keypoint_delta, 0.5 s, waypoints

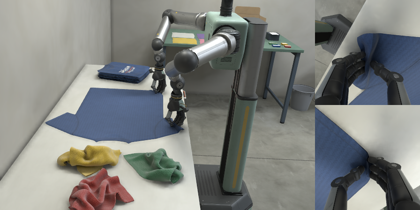R 40 806 2021, 0 100 0, 72 0 69, 12, tips 0 -16 145, 23 11 147, 0 13 147, -23 11 147. L 128 806 1556, -1 100 0, -85 -1 -52, 9, tips 0 15 145, 23 -13 146, 0 -12 146, -23 -12 146. Base. Camera 1625, 2 41 91, 100 -5 0

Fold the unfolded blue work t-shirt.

R497504499512500507495500491t500506501i500491500m500491501r500490500 L498503498508499505492499495t500494500i500507500m500507500r500509500 B500500500
